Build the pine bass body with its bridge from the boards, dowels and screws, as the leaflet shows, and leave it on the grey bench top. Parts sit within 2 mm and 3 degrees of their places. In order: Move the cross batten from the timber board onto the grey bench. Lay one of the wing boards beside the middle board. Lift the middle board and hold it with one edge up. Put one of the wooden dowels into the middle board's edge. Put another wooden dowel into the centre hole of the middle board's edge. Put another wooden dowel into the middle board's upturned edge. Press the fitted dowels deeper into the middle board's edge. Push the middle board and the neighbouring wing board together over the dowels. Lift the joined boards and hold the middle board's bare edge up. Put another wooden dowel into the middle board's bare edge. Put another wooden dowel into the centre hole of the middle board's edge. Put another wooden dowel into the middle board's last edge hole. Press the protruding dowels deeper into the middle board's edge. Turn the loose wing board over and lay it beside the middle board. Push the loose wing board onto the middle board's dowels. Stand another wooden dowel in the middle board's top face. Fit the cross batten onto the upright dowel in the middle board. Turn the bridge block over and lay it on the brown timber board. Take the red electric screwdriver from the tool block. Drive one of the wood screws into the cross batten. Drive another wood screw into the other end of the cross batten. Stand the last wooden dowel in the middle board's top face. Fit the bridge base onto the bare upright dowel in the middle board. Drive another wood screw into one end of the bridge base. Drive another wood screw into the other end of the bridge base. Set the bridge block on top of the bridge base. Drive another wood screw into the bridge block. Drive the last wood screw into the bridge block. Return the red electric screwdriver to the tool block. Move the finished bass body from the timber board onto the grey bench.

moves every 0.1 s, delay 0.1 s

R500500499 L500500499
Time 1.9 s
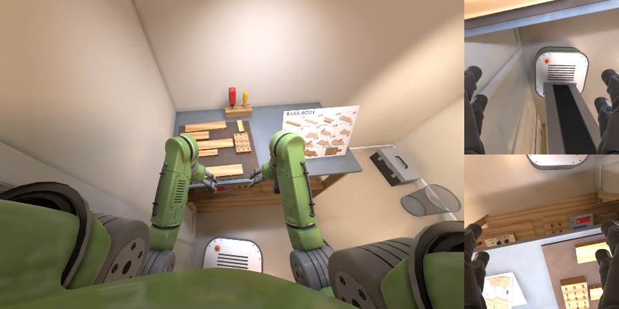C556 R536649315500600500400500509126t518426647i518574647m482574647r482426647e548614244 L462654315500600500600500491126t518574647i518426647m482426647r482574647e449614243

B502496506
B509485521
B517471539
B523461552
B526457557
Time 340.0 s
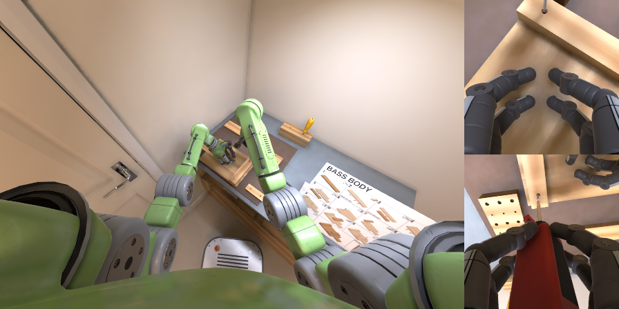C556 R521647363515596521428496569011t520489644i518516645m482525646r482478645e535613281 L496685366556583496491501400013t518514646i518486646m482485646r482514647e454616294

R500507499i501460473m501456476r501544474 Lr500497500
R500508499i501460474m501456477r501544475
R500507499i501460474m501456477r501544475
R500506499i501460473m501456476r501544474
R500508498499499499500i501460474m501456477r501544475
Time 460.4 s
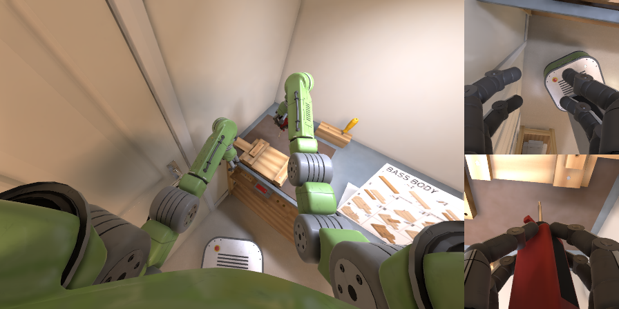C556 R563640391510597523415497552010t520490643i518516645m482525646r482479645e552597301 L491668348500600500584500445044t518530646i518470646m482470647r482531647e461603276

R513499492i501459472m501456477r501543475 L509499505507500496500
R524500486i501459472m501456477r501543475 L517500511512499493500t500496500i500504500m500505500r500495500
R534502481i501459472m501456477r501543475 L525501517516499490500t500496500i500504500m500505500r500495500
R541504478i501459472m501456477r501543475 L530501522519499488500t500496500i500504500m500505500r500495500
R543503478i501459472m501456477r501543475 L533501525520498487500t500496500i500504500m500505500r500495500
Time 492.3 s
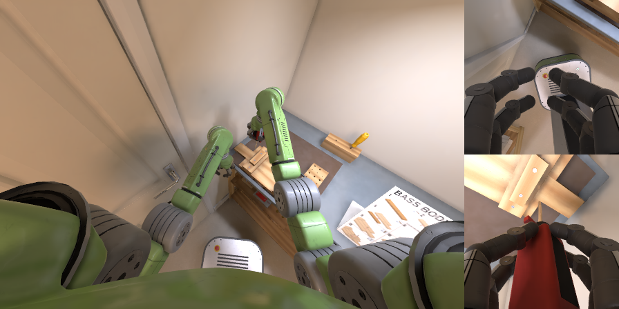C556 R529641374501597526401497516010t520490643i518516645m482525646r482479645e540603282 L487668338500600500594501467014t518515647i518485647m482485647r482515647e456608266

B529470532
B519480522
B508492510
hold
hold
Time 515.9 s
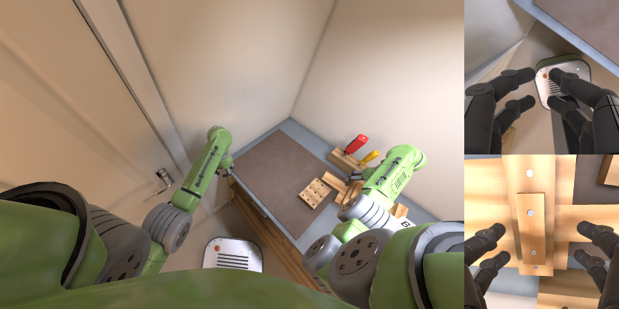C556 R647674321506600495426508567078t518453646i518547647m482547647r482453646e585609273 L486668338499600500594501467014t518515647i518485647m482485647r482515647e457608266

R467500529492500492500
R467501529493500492500
R469503527493500493500
R475510521494500494500
R482518515496500496500
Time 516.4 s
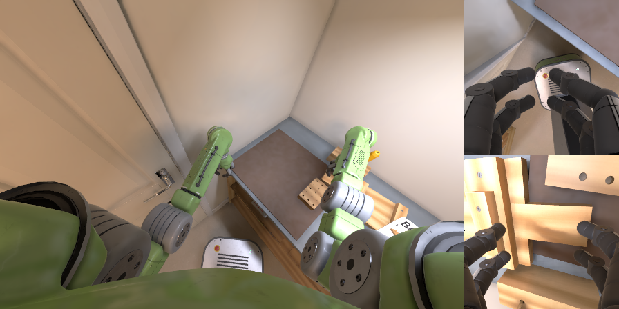C556 R631674336521596481429529564078t518453646i518547647m482547647r482453646e576608283 L486668337499600500594501467014t518515647i518485647m482485647r482515647e457608266

R490522507
R496520502500500499500
R498517499
R499512499
R499506499
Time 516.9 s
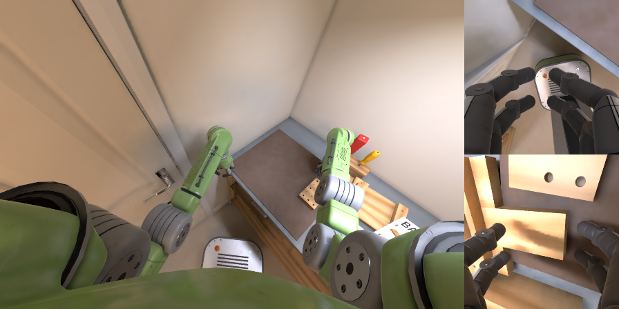C556 R626685340525594476431535563078t518453646i518547647m482547647r482453646e574610288 L486668337499600500594501467014t518515647i518485647m482485647r482515647e457608266

hold
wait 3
R500499499
hold
R500499499
hold
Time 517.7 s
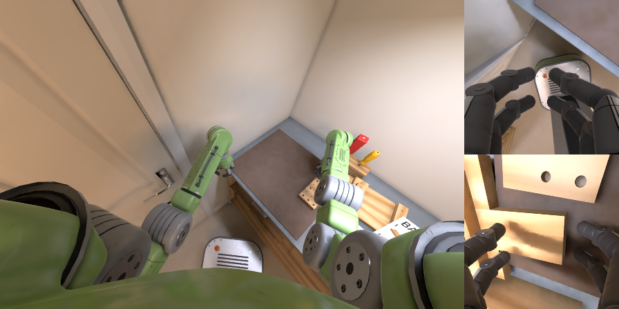C556 R627687341525594477431534563078t518453646i518547647m482547647r482453646e575611288 L486668337499600500594501467014t518515647i518485647m482485647r482515647e457608266

hold
R501500497
R503501495
R505500494
R505500493
R507499492
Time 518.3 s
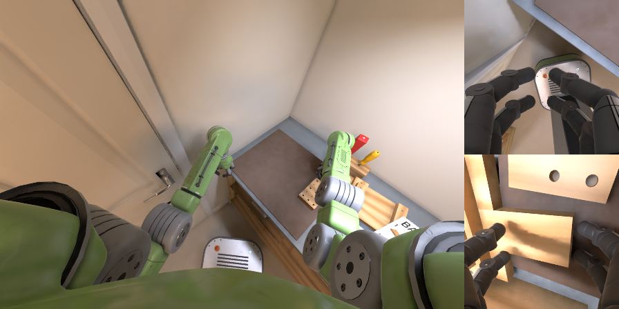C556 R629687339525594477430534563078t518453646i518547647m482547647r482453646e575611288 L486668337499600500594501467014t518515647i518485647m482485647r482515647e457608266

R509499490
R512499487
R514499485m500497500
R515499484i500497500
R515499484i500496500m500496500
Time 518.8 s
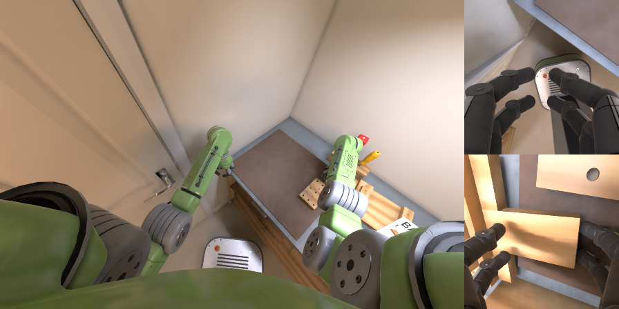C556 R635687333525594477430534563080t518453646i518549647m482549646r482453646e577612284 L486668337500600500594500467014t518515647i518485647m482485647r482515647e457608266

R516499483
R516499484i500496500m500495500
R515499484i500495500
R514499485
R513498486
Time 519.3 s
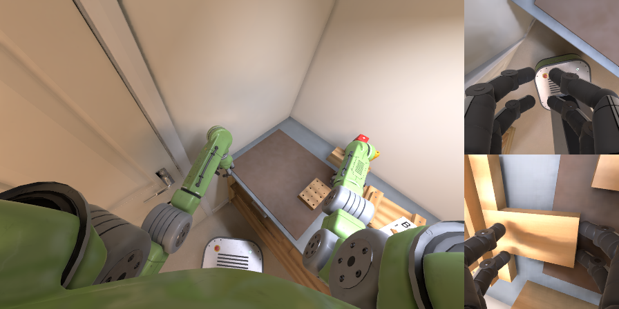C556 R643687325525594477430534563079t518453646i518548646m482548646r482453646e580613280 L486668337499600500594500467014t518515647i518485647m482485647r482515647e457608266

R511498488m500496500
R509499490i500496500
R507499491
R506499492
R505499493
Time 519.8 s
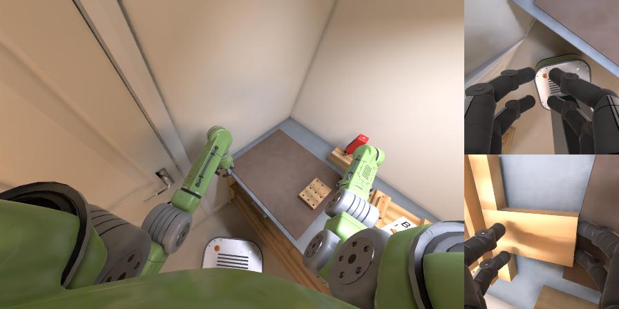C556 R649687320525594477430534563078t518453646i518547646m482547646r482453646e582614278 L486668337499600500594501467014t518515647i518485647m482485647r482515647e457608266

R505499494
R505500494
R504500494i500498500
R504501494i500498501m500498501
R504501495
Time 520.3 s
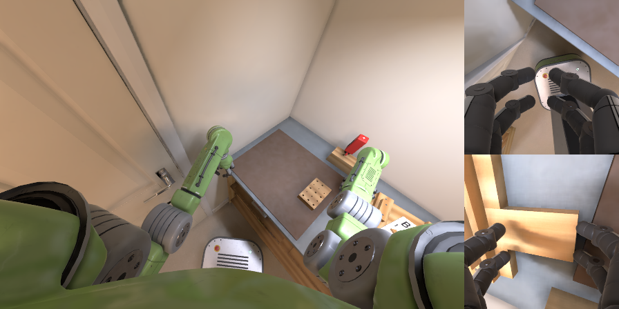C556 R652688318525594477430534563077t518453646i518546646m482546646r482453646e583614277 L486668337500600500594500467014t518515647i518485647m482485647r482515647e457608266

R503501495i500498501m500498501
R502501496
Ri500497500
hold
hold
R498497499i500496500m500496500
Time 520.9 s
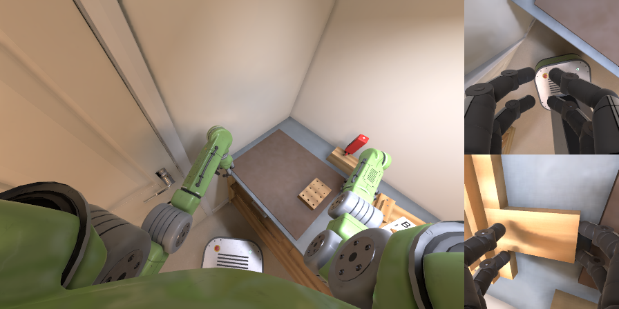C556 R653688317525594477430534563079t518453646i518548647m482548647r482453646e584614277 L486668337499600500594501467014t518515647i518485647m482485647r482515647e457608266

R497494500
R496488502
R495481503
R493474504i500501500m500501500
R491470505i500502500m500502500
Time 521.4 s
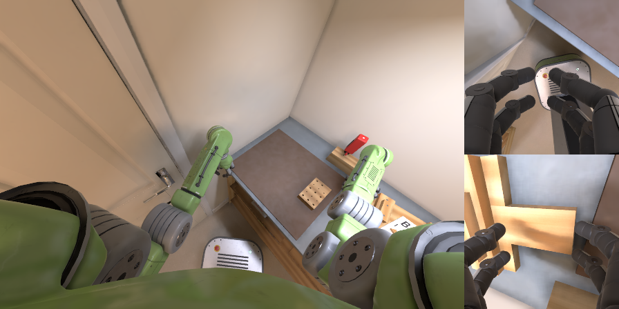C556 R651682318526594477431534563075t518453646i518544647m482544647r482453646e583613277 L486668337499600500594501467014t518515647i518485647m482485647r482515647e457608266

R485476507501500501500i500503500
R478484508501500502500m500502500
R469487510502500503500
R461484514503500504500
R457482515503501504500
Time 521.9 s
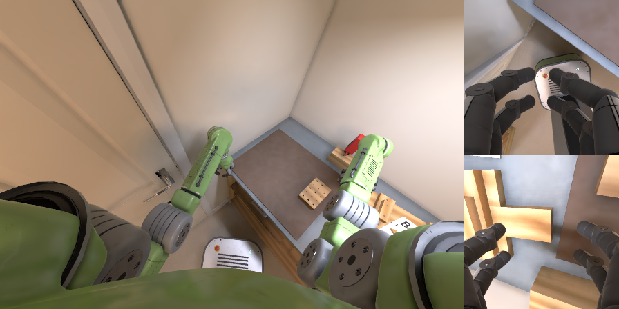C556 R640672323523595480430531564078t518453646i518547647m482547647r482453646e578610275 L486668338499600500594501467014t518515647i518485647m482485647r482515647e457608266

R457482514503501504500
R457483514503500505500
R457483515503500505500
R457483515503500505500
R458483515503500504500
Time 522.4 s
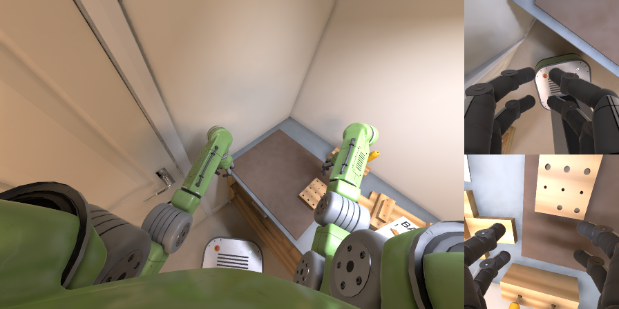C556 R617662331517598486428522566078t518453646i518547647m482547647r482453646e569606274 L486668338499600500594501467014t518515647i518485647m482485647r482515647e457608266

R461485513503500504500
R466487511502500504500
R473490508502500503500
R480492507502501503500
R489496503
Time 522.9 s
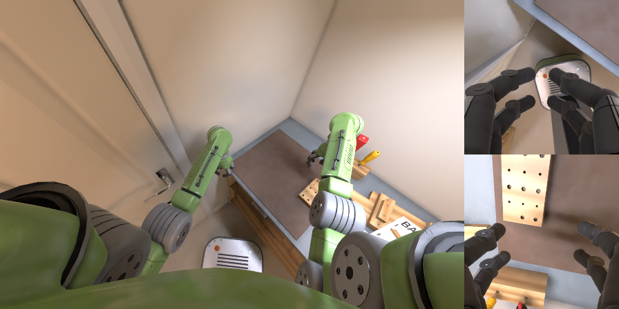C556 R600656338512599491427515567078t518453646i518547647m482547647r482453646e563602273 L486668338499600500594501467014t518515647i518485647m482485647r482515647e457608266

R496498500500500501500
R499499499
hold
hold
hold
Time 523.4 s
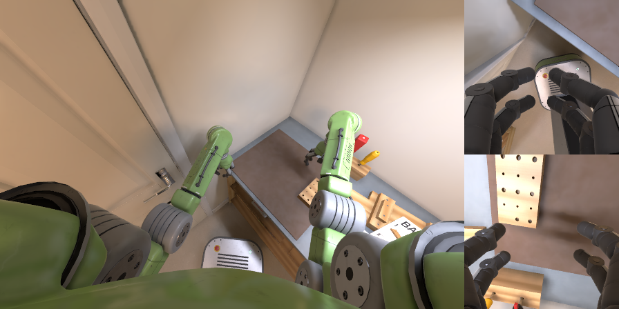C556 R598655338510599491427514567078t518453646i518547647m482547647r482453646e562601273 L486668338499600500594501467014t518515647i518485647m482485647r482515647e457608266

hold
hold
hold
hold
hold
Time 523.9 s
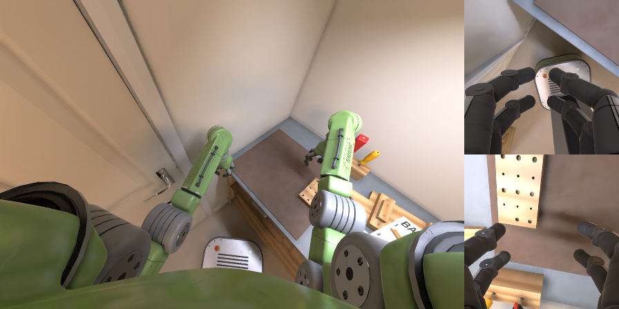C556 R598655338510599491427514567078t518453646i518547647m482547647r482453646e562601273 L486668338499600500594501467014t518515647i518485647m482485647r482515647e457608266

done
